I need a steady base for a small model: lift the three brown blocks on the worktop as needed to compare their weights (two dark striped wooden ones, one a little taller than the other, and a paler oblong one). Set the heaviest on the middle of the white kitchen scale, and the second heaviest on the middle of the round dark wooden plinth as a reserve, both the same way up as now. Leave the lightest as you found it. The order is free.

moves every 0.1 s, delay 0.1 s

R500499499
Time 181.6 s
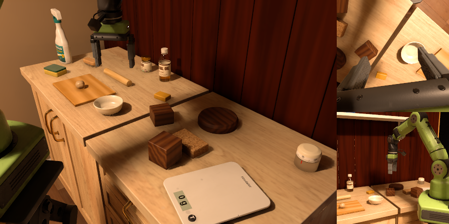C530 R460577458500600500401500513094e424486413

R506503496500497500500
R516509491500493500482
R528516486500489500500
R537522482500485500500
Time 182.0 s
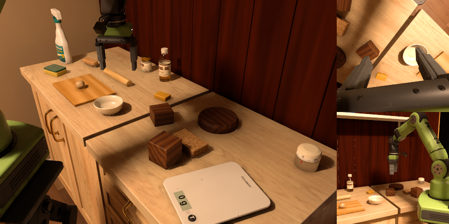C530 R464580456500600500400500506079e426487414

R542525479501483500500
R542525479501482500500
R542525479500482500500
R541525479500482499500
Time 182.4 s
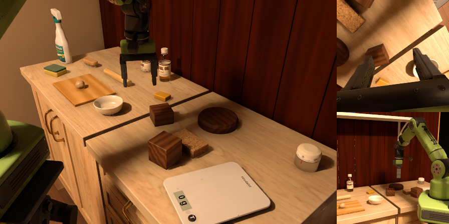C530 R481590448499600500402499482076e436494416

R542525479500482499500
R542525479501482500500
R542525479501482500500
R542525479501482499500
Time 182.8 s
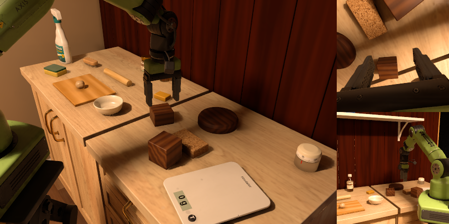C530 R500602439499600500411499454076e452508415

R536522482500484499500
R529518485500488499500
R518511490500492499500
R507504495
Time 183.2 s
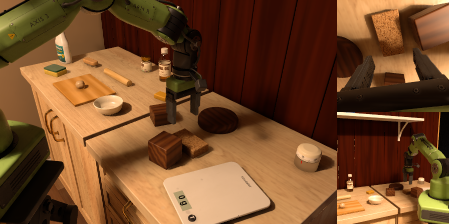C530 R512610433500600500420499439076e460518413

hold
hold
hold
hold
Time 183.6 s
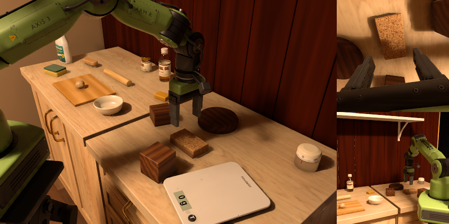C530 R513611433500600500422500438076e461520412

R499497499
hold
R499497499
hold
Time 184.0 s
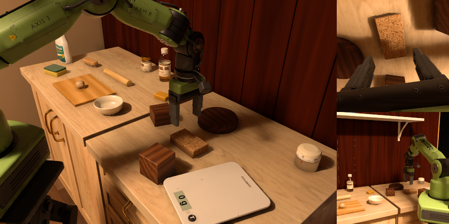C530 R513610433500600500421500438076e461520412

hold
R500499497501500500508
R503503491
R507510484
R506525487
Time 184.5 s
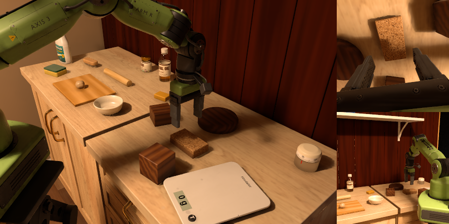C530 R514611430500600500421500438076e462520411

R503537493
R500537498
R499529499
R499520499
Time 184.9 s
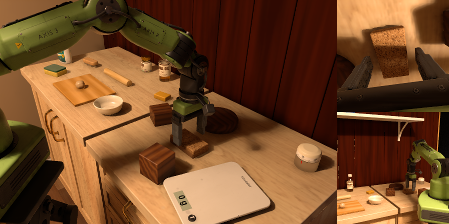C530 R516625428500600500421500438084e466529411

R499513499
R499505499
hold
hold
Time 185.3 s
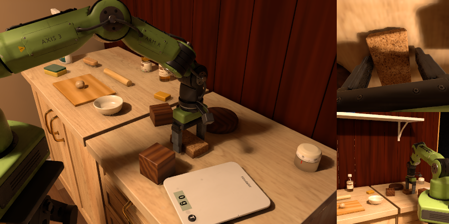C530 R516630428500600500421500438084e467533412

R499499499500500500460
R499499499500500500460
R499499499500500500460
hold
hold
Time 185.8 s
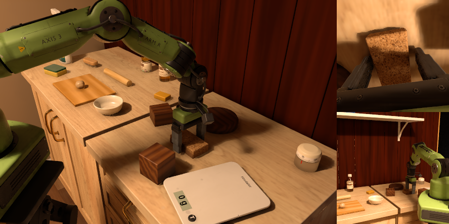C530 R516631428500600500421500438082e467533412

R499498499500500500460
R499498499500500500460
R499498499500500500490
R499497499500500500490
R499493499500500500490
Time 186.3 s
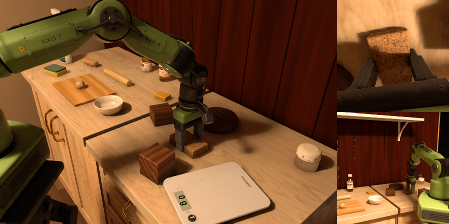C530 R516630428500600500422500438061e467533412

R499487500
R499483500
R499483499
R499488499
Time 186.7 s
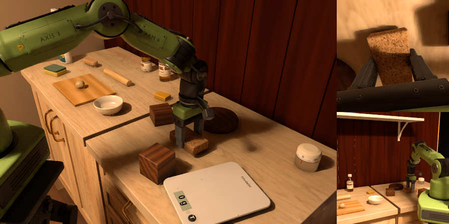C530 R516627428500600500422500438061e466531411

hold
R499498499
hold
hold
hold
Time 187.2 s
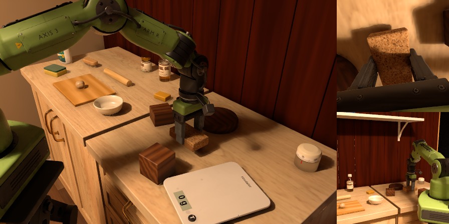C530 R516624428500600500422500438061e466529411

R499506499
R499514499
R499515499
R499511499501500500523
R499506499
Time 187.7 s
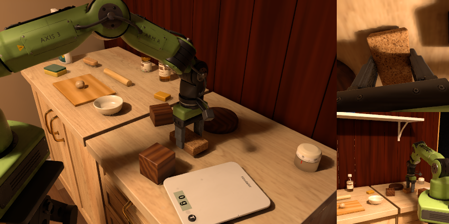C530 R516629428499600500422500438061e467533411

hold
R499499500500500499500
hold
hold
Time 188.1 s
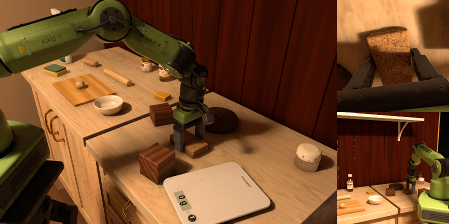C530 R516631428500600501421500438079e467533411

hold
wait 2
R499487499
R498474498
R495463494500499500500
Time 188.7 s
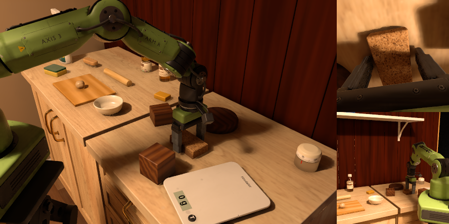C530 R516629428500600500421500438084e467532412

R489460487500498500510
R481466477500496500500
R475475469500495500500
R471482465500494501500
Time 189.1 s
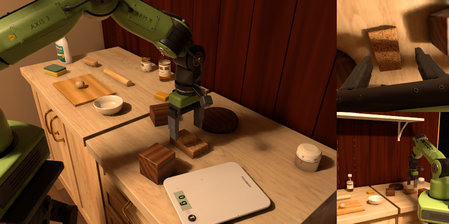C530 R512615423500600501423501436084e462518410

R470485463500494501500
R469486462500494501500
R470486463500494500500
R474488469499494500500e487479489
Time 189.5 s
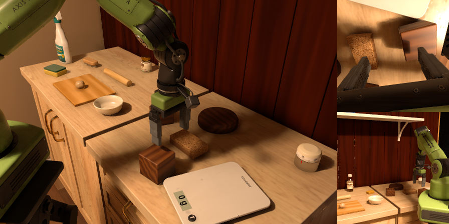C530 R500609409500600501429501430094e455506408

R480491476499496500500e491485491
R489495486499498501500
R496498495500499501500
hold
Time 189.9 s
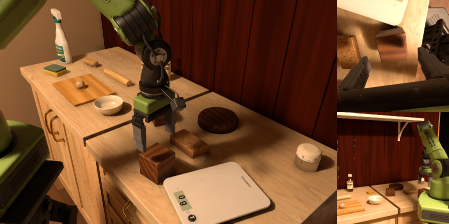C530 R492605399500600501433500425094e450499404

hold
hold
hold
R500509499
R500521499499500499500
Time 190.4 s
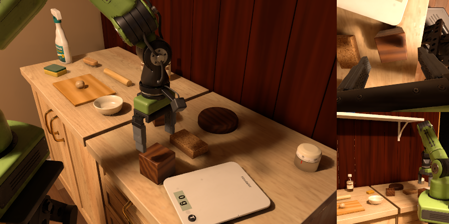C530 R492605399500600501433500425094e450499404

R500533500
R500538500
R500534500
R499526499
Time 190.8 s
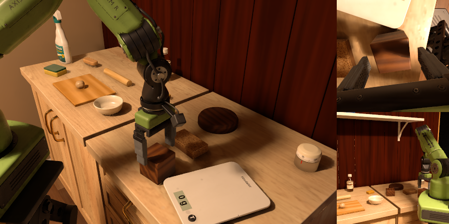C530 R493619399500600500433500425094e458509408

R499517499
R499512499
R499506500
hold
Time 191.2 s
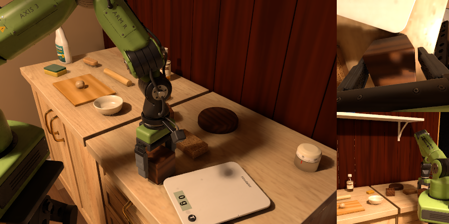C530 R493626399500600500433500425094e460513408

hold
R499498499500499500460
R499498499500499500460
R499499499500500500460
